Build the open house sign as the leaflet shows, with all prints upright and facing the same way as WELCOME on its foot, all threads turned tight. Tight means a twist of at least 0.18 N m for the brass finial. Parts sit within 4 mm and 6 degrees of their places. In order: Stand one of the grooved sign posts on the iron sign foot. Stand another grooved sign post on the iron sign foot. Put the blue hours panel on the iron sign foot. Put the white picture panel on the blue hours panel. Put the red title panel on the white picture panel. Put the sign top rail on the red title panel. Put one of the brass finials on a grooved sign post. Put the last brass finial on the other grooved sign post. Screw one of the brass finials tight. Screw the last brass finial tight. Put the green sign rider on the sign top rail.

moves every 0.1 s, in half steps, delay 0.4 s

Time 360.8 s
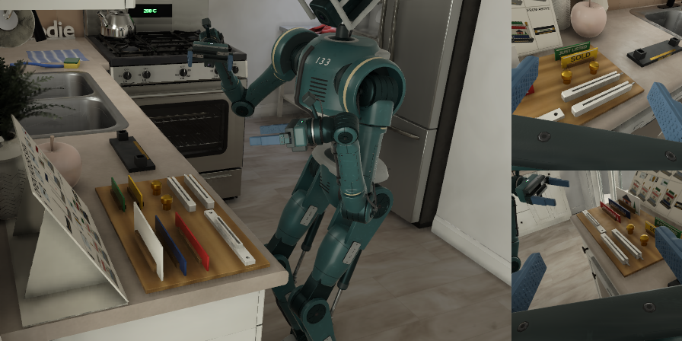C524 R472607676508518402400495491110e499659758 L507623578404521520523511597110e581678597

hold
R500494500 L500494500
R500480500e498480499 L500480500e499482497
R500464500e500464500 L500464500e500464500
R500456500e500456500 L500456500e500456500
R500458500e500458500 L500460500e500458500
R500466500e504464500 L500466500e503462506
R500484500e507482500 L500484500e504478509
L500496500
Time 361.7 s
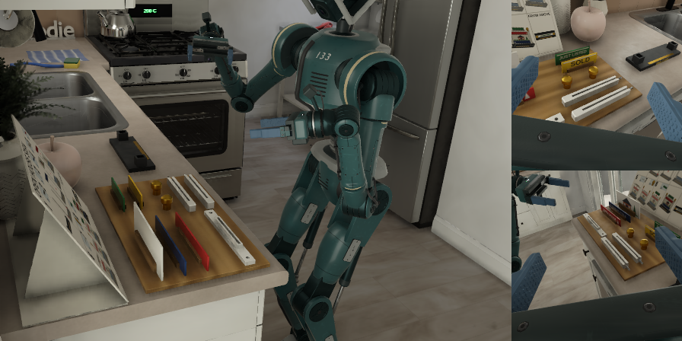C524 R472601676508518402400495491110e498655758 L507618578404521520523511597110e581674596

hold
hold
hold
hold
B506497501
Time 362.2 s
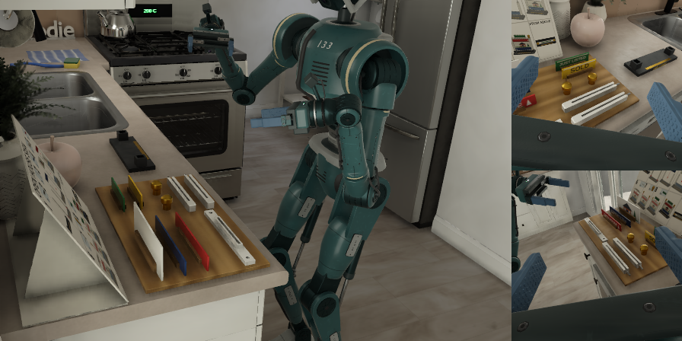C524 R472596676508518402400495491110e499648758 L507612578404521520523511597110e581667598

B518492502
B533486504
B544481506
B550478506
B550478506
B545481506
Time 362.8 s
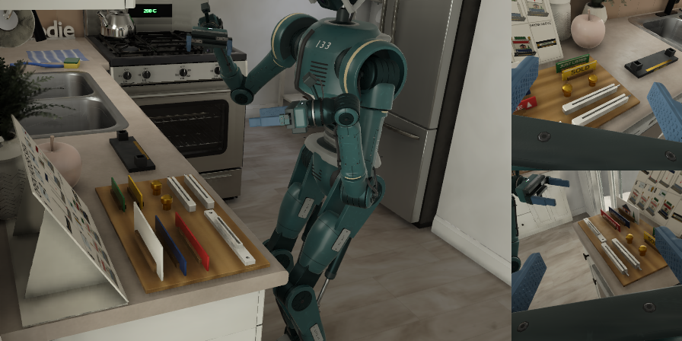C524 R471595676508518402401495491110e495647758 L506612578404521520522511597110e578667597

B534486505
B520491502
hold
hold
hold
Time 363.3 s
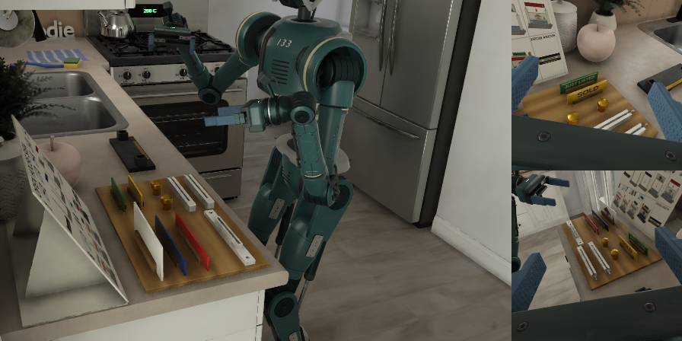C524 R443596674510518402401495489110e466647756 L481612576404521518520511597110e552667597

hold
hold
hold
hold
hold
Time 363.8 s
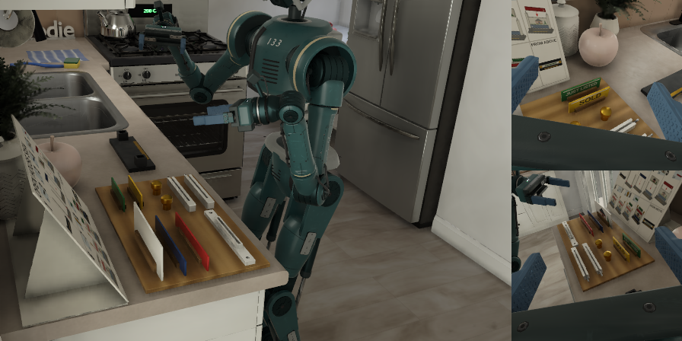C524 R436595673510518402401495489110e460647755 L474612576404521517520511597110e547667597

R501508487502498501460 L494508487498504496460
R502520471506496502460 L489518472493510489460
R508536446511494502460 L487530461488518481460
R516552422515492502460 L486540451484526473460
R528562407517490503460 L483550440478530467460e526448396
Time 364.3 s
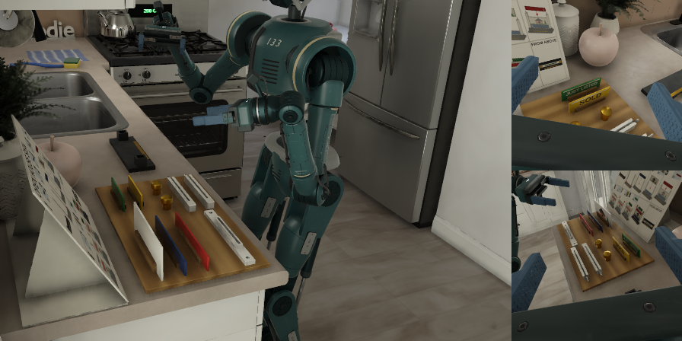C524 R436596673510518402401495489110e460647755 L474612575404521517520511597110e547667597

R540568400517490503460 L480554431477532465460e528434392
R553568401518490505461e483514440 L480556426477534465460e522420393
R560568405519490503500e486514432 L481554424476534463464e515408398
R560570405519490503500e488514429 L481556422476534463500e497402411
R554568406518490505500e491512424 L481554422476534463500e475404427
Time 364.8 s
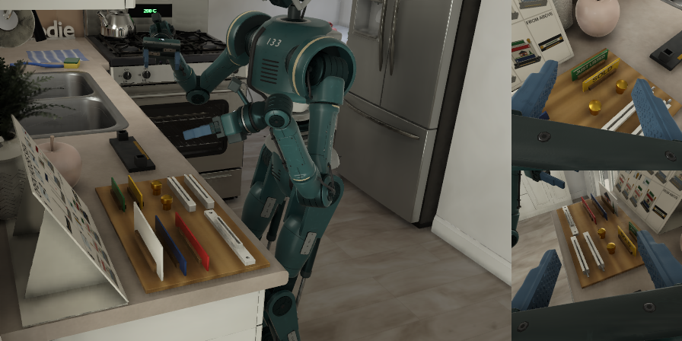C524 R439607656516528406402495481072e456647750 L470621564415543530540517590071e549659578

R550568406518488505500e493510418 L481554422476534463500e452410444
R544568405519488503500e496506412 L481552422475532465500e438414459
R542568403519490503500 L483548426476530466500e423426475
R544566405518490505500 L486542432479528470500e419444494
R540562410517490503500 L487530454483522478500
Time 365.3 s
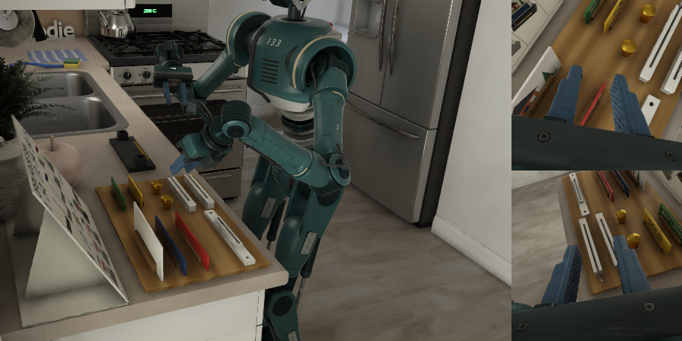C524 R454625630524545414404496471033e452651731 L465636543447575539572514568026e549634552

R537556419517492503500 L489518472488514485500
R526542443512494503500 L494508487493506493500
R516526463506496502500
R507512481
hold
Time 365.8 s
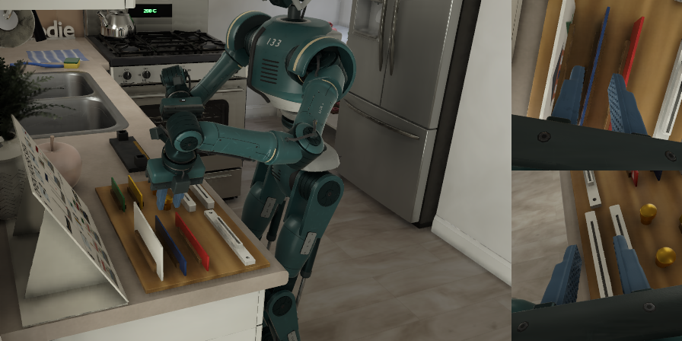C524 R466643604532559426408499460033e453651708 L462648523482592533589501546026e531617547

R500500500500500500500 L499500502
hold
R500502500
R503508495
R509520489
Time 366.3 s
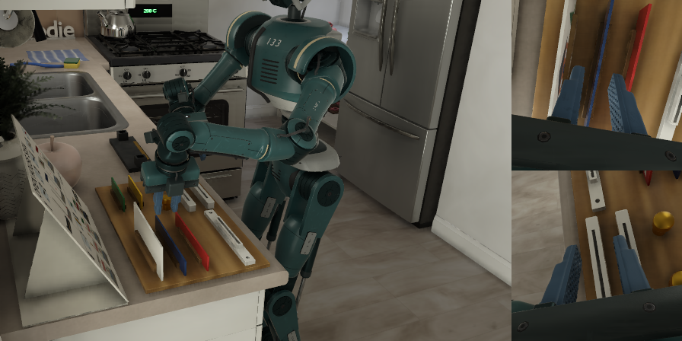C524 R470650595533564431410500457033e454649699 L461649522486594531590499543026e528615547

R517536477
R524550470
R525560468
R523564472
R516556482500500500500
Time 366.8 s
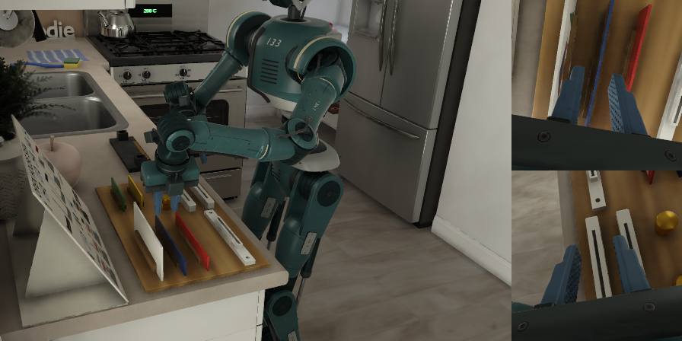C524 R472653593533564431410500457033e455650699 L461649522486594531590500544026e528615547

R509546489e521512497
R503534495
R501520498
R499510502
hold
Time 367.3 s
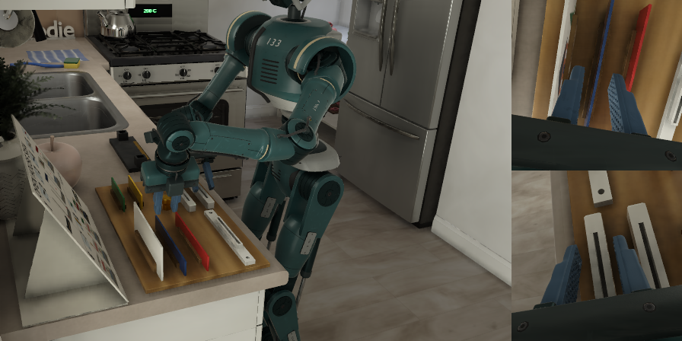C524 R477668586533564431410500457033e461653696 L461649522486594531590500544026e528615547

R500500500
R500498500502500501466
R500500500
hold
hold
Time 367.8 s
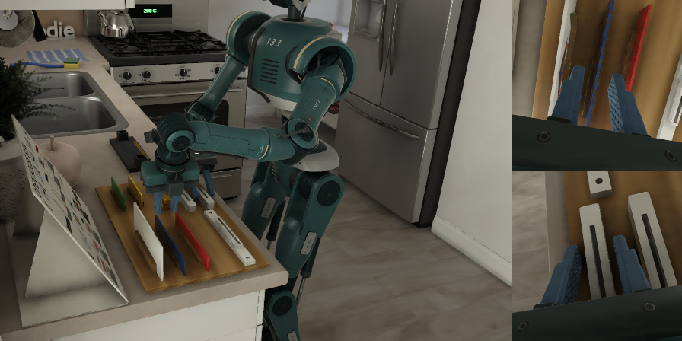C524 R478672586533564431410500457033e463655696 L461649522486594531590500544026e528615547

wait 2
R500492500
R499480502
R493464512504500500500
R481456526511500505500
R465452549520500510500
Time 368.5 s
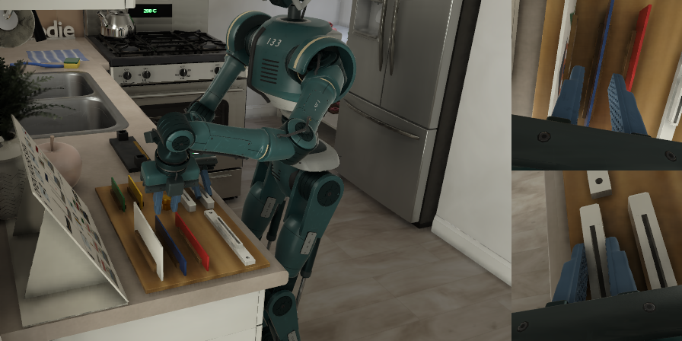C524 R478672586533565431410500457019e463655696 L461649522486594531590500544026e528615547

R451454571528500513500
R438458591535500515500e444458517
R431462603540500518500e443452519
R428462606542500519500
R427462608542500519500e427422530
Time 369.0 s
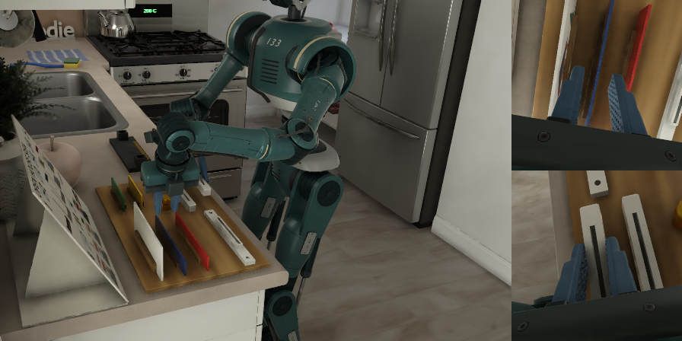C524 R474663592530571437410500457019e457651696 L461649522486594531590500544026e528615547

R425462609544500520500e416392544
R425462609544500520500e422374553
R422466609542500519500e437370559
R422476609543500518500e454374558
R417490609543500518500e470382555
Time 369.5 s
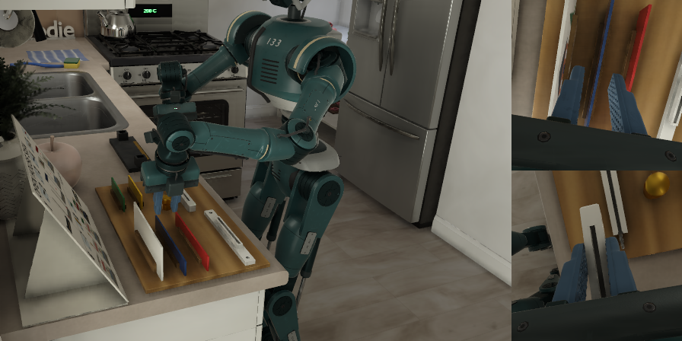C524 R455652619516593466410500457019e440636703 L461649522486594531590500544026e528615547

R416500608542500519500e485394547
R413508608542500519500e493402541 Le498498499
R414512607542502519500e501412529
R414514607541502521500e505428522
R418512600541500521500e506446513
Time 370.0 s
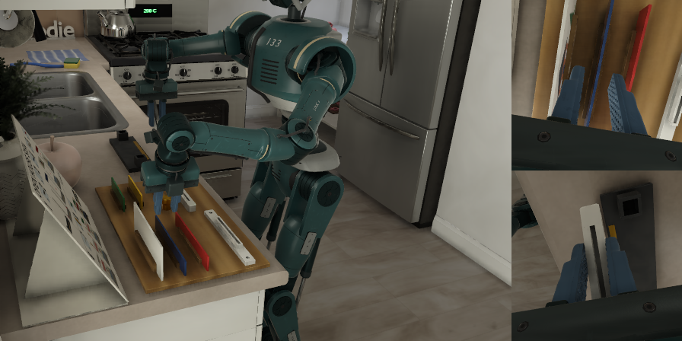C524 R435646647498600505410500456019e425603718 L461649522486594531590500544026e528615547

R427514589538500519500e504464500
R441516571533500516500e502486494
R460518545523498512500
R478514524515498507500
R491508511507500504500
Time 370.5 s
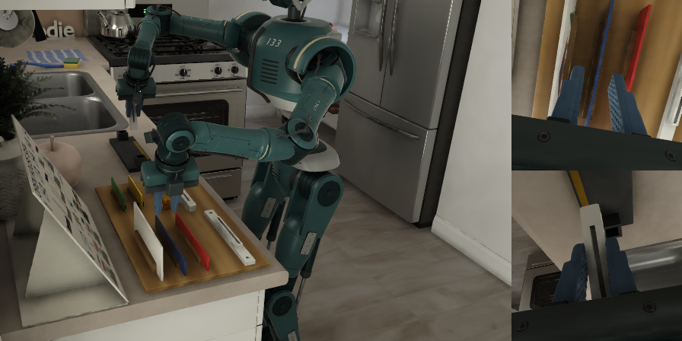C524 R412649676481589542410501457019e425582727 L461649522486594531590500544026e528615547

hold
hold
hold
hold
hold
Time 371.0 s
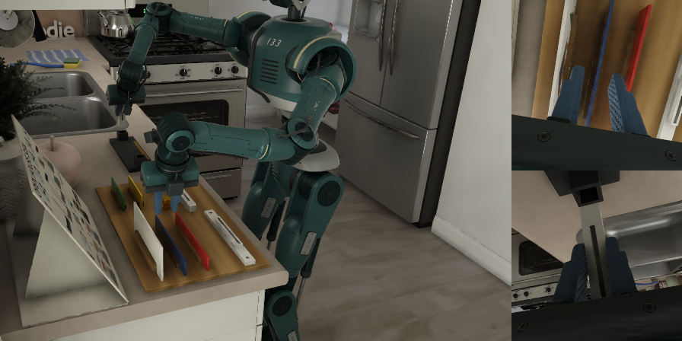C524 R402653688473577558410500457019e425581725 L461649522486594531590500544026e528615547

R501500498
hold
R501500498
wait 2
R501504498503500499500
R502508497
R502516497503498499500
R501522498502498501500
R500526500
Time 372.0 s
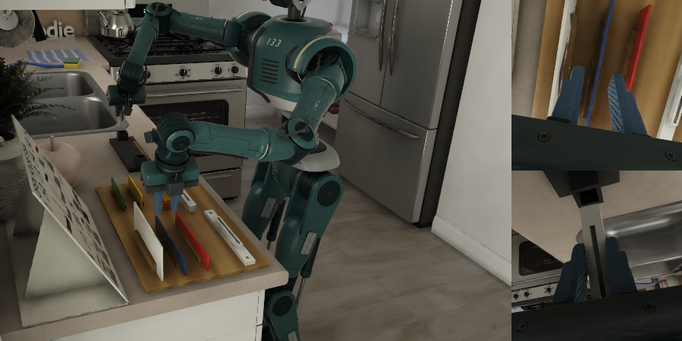C524 R402653688473577558410500457019e425581725 L461649522486594531590500544026e528615547

R500528500502500501500
R500528500
R500526500
R500518500
R500510500
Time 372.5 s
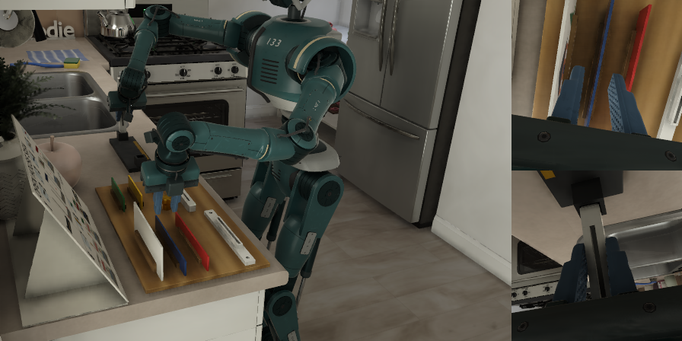C524 R403658687472576559410501456019e425584723 L461649522486594531590500544026e528615547

hold
hold
hold
R500500500
hold
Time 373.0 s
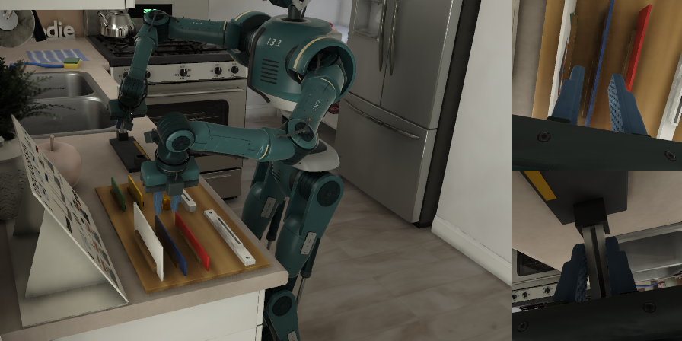C524 R403663687472575559410501456019e425587721 L461649522486594531590500544026e528615547

hold
hold
R500500500500500500515
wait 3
R501500498
R504496493
R511492483498500499500
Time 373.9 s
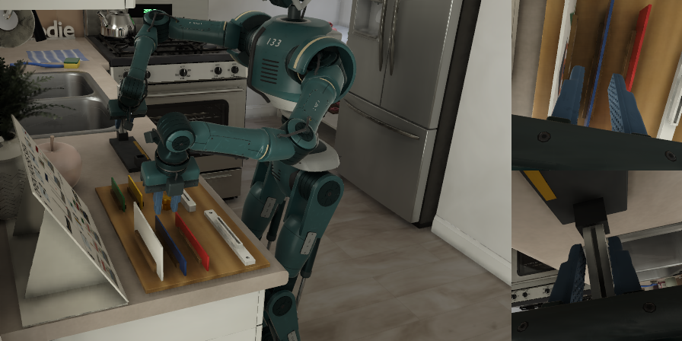C524 R403663687472575560410501456029e425587721 L461649522486594531590500544026e528615547

R519484467495500497500
R529476450487500494500
R544472433476500490500
R556470419466500483500
R566468409454500478500
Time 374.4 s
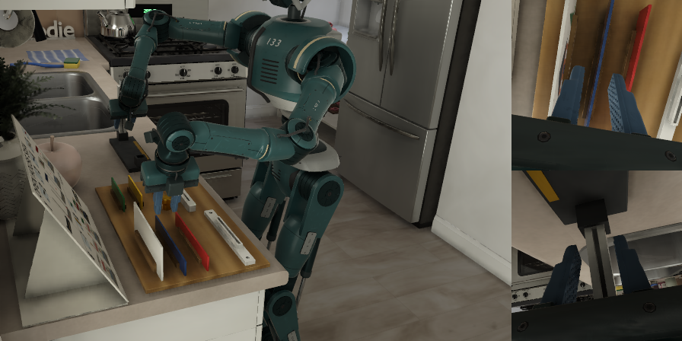C524 R404662685472576559410501456034e425587720 L461649522486594531590500544026e528615547

R572470401448500474500
R575476396444500472500
R574484393442500473500
R573490388440500472500e498526506
R571496384440500472500
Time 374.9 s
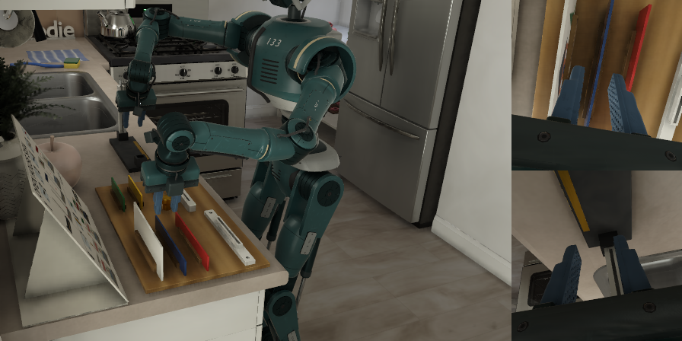C524 R417655666482591537410501456034e425584718 L461649522486594531590500544026e528615547

R567504382440500472500
R566508383441500470500
R565510385443500471500
R559508391443502474500
R551506407450502478500
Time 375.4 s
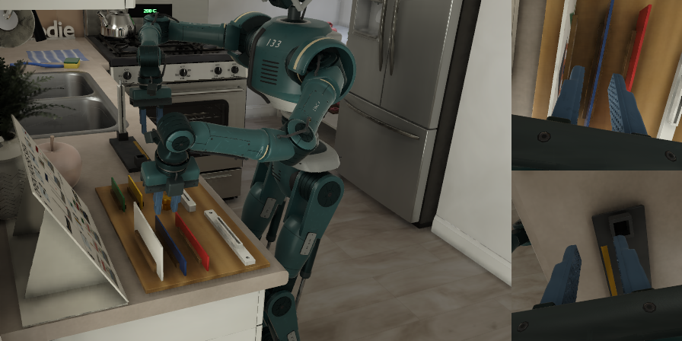C524 R436650637507599485410500456034e424590720 L461649522486594531590500543026e528616547

R538504429461500483500
R525504452474500488500
R515504472485500493500
R507502488492500497500
hold
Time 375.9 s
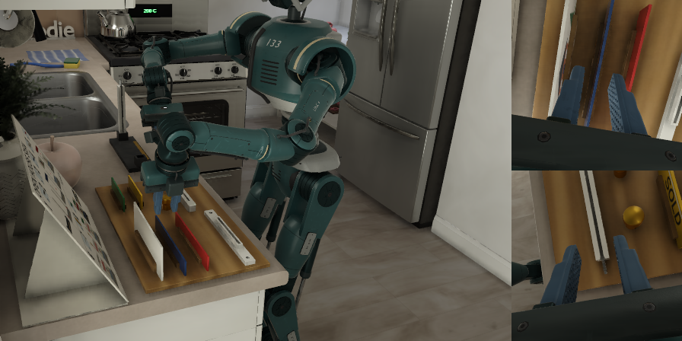C524 R453652607529574440410500457034e426609715 L461649522486594531590500544026e528616547

hold
R500500500
R502504497
R505510492
R508524484
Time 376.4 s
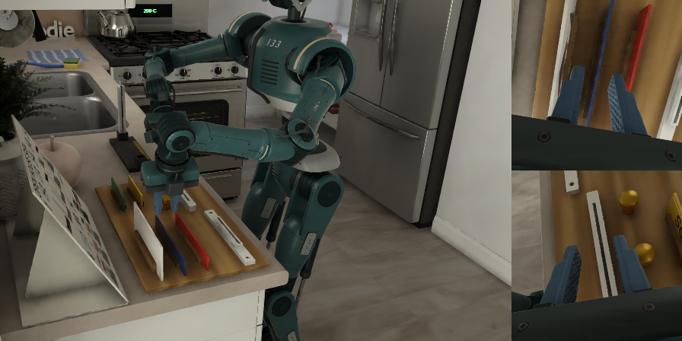C524 R457652600533564431410500457034e428615713 L461649522486594531590500544026e528616547

R513538472
R517550466e515518462
R518558464
R516558470500500500500
R512554481
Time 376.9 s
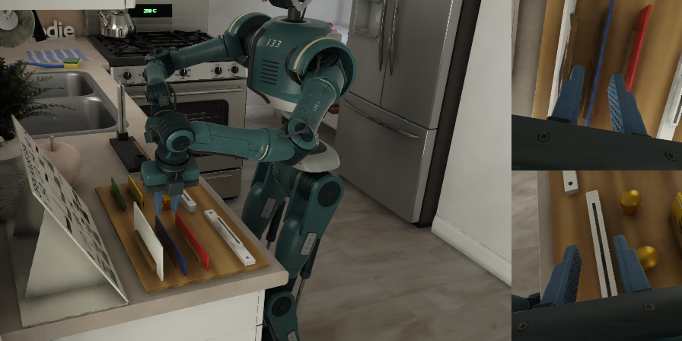C524 R458656598533564431410500457034e429616711 L461649522486594531590500544026e528616547

R504542490500500500500
R500528496
R500516500
hold
hold
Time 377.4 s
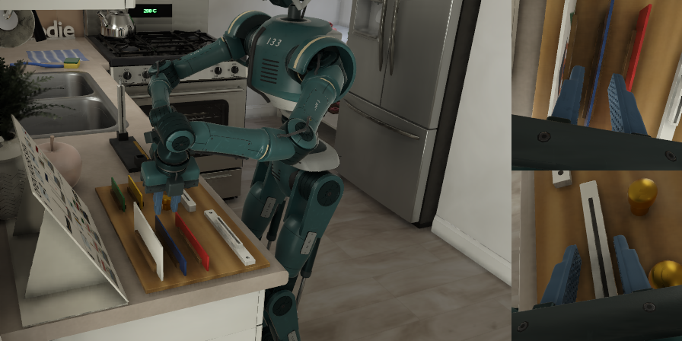C524 R462670590534564431410500456034e433623702 L461649522486594531590500544026e528615547

hold
R498500499500500500466
hold
hold
hold
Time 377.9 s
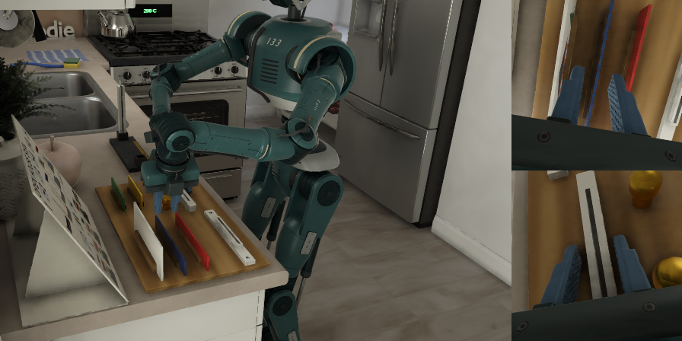C524 R463673590534564431410500456034e434625702 L461649522486594531590500544026e528615547

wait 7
R499498502
hold
hold
hold
R500490500
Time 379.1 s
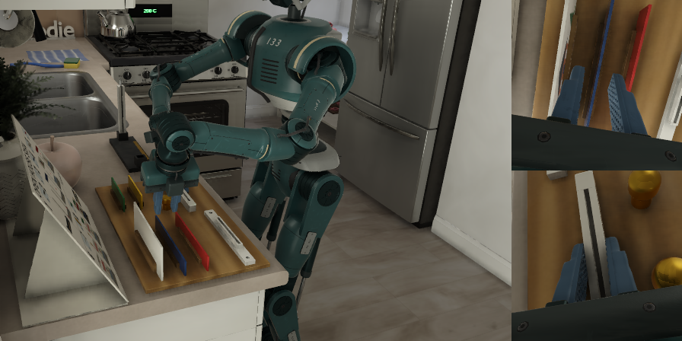C524 R462673590534564431410500456019e435625702 L461649522486594531590500544026e528615547

R500478500
R500460500501502498500
R500446504503504495500
R495436511506512487500
R492438521510522476500
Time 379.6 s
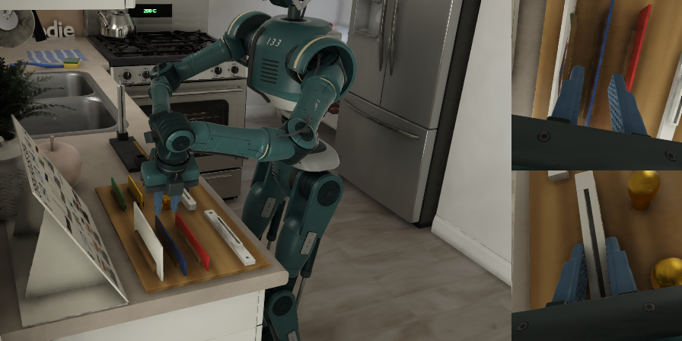C524 R462672590534564431410501456019e434625702 L461649522486594531590500544026e528615547

R488444530517534461500
R484450537523542453500
R483454542526548448500
R482456543524550447500
R481456545525550445500e488474545
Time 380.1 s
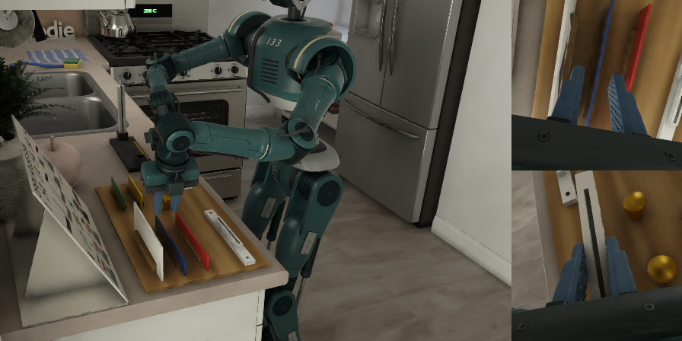C524 R461657593534564431406516469019e431618705 L461649522486594531590500544026e528615547

R481456545525550445500
R482456543527550446500
R482458543527550446500
R478464543527552446500
R473476542526552448500
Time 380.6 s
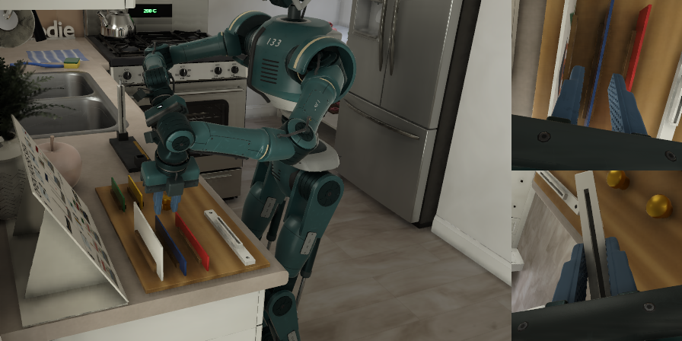C524 R456645604534564431419557514019e427612716 L461649522486594531590500544026e528615547

R467488538526552450500
R462502538529554450500
R458510537530556453500
R457514539530556453500
R457516539530554453500e504482528
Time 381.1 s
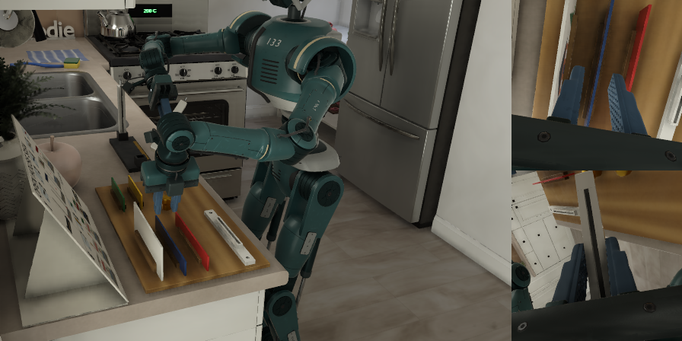C524 R449635617532565431480576562019e426606728 L461649522485594531590500544026e528615547

R457518539530554453500
R457516539530556453500
R459516538530554455500
R462514535528550459500
R466514531523544463500
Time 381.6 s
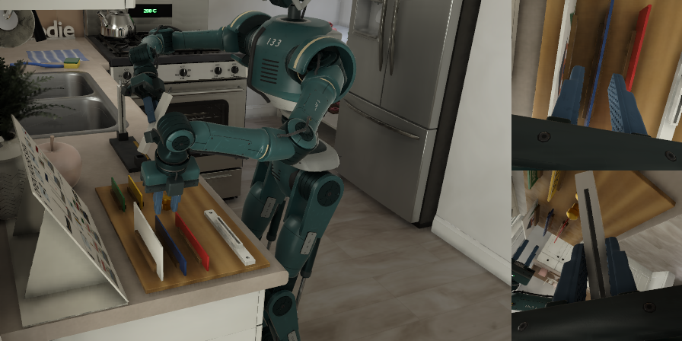C524 R438638627528571435546549574019e427602737 L461649522485594531590500544026e528615547

R476510523517532473500
R486504515511520483500
R494502506506510494500
hold
R500500500500500500500
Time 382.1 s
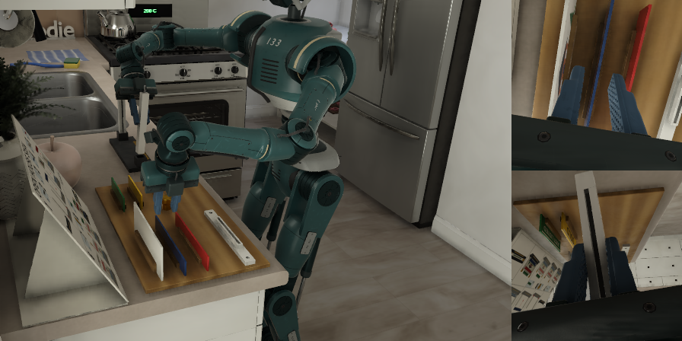C524 R428642636528576441585509552019e428599742 L461649522486594531590500544026e528615547

hold
R500500500
hold
R501504498
R500508500
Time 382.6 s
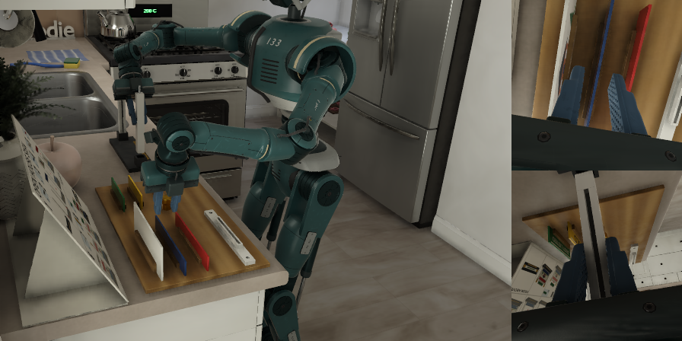C524 R426643638528577442590500543019e428599743 L461649522486594531590500544026e528615547

R500514500499498497500
R498520499
R498526499
R500530500
R500528500
R500522500
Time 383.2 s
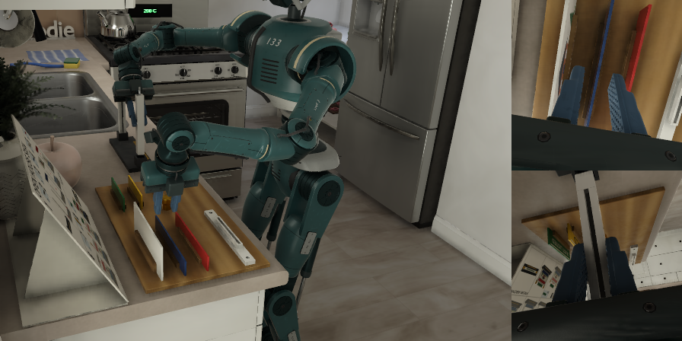C524 R426645638529576442590499544019e428600743 L461649522486594531590500544026e528615547

R500516500
R500510500
hold
hold
hold
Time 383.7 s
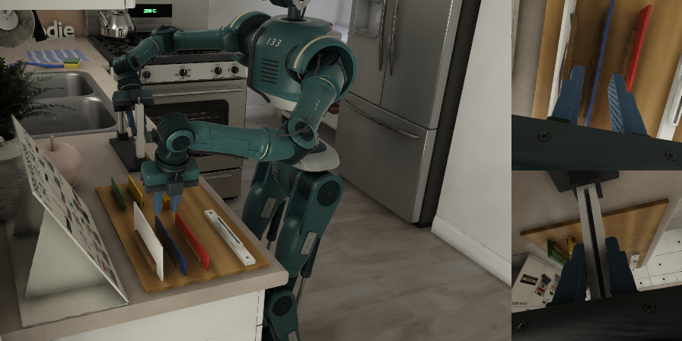C524 R426652638529576442590499544019e428603742 L461649522486594531590500544026e528615547

R500500500
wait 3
R500500500500500500523 L500514504
L498530511
R497494505 L497552519499498502500
R495482511 L498566525
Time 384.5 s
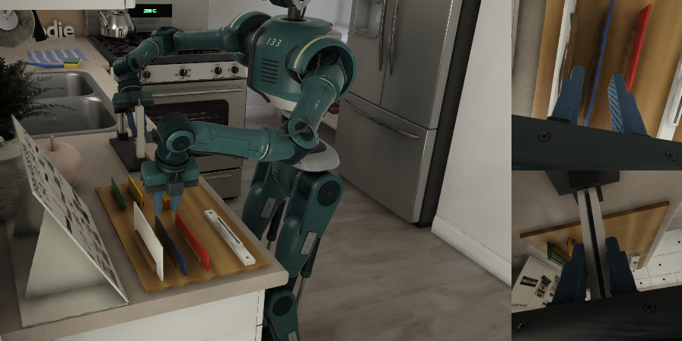C524 R426652638529576442590499544019e428603742 L461649522486594531590500544026e528615547

R493464522 L500568519500498500500
R497452531 L498558511
R516446538 L500544504
R540442546498496503500 L502528501500500500474
R557446560494484513500 L502512501
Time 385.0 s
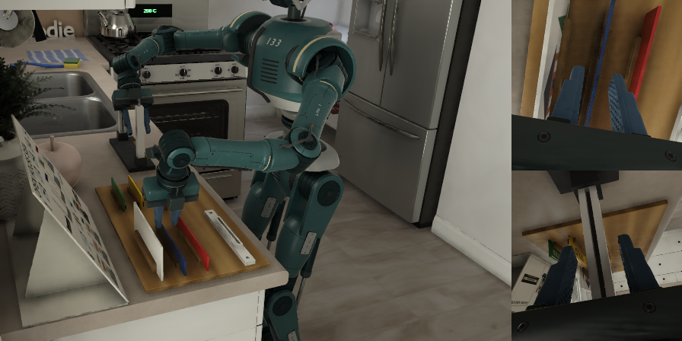C524 R426650639529576442590499544042e429602743 L460661526485594530590500544026e531621548

R562452570489470521500
R556456580483452534500
R543460589481440545500
R519464594488440554500
R491468596498444560500
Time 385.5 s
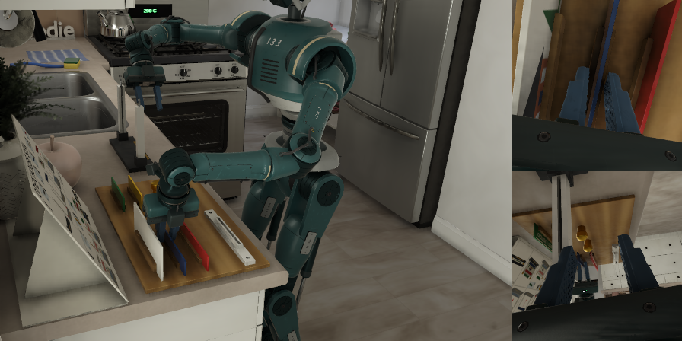C524 R434635653528576442586507551042e433597756 L460670527485594530590500545013e532625550

R457472598510454567500
R430476600520462574500
R414476602525468577500
R409474603525470580500
R407472602527470581500
